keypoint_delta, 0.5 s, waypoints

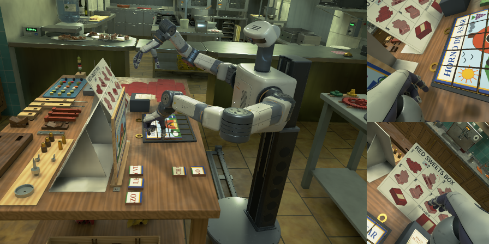R -168 388 1486, 0 100 0, -97 0 -23, 96, tips 15 -12 123, 21 106 124, 4 106 125, -13 107 122, -28 104 102. L -88 600 1118, 4 100 -2, 82 -4 -57, 40, tips 15 -9 124, 15 -85 125, 7 -44 74, -10 -40 66, -21 -40 59. Base. Camera 667, 3 43 90, 100 -6 0

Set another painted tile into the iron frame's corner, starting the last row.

R500500500 L471502310500501528489498476t500500500i500500500m500500499r500500499l500500500 B500500500
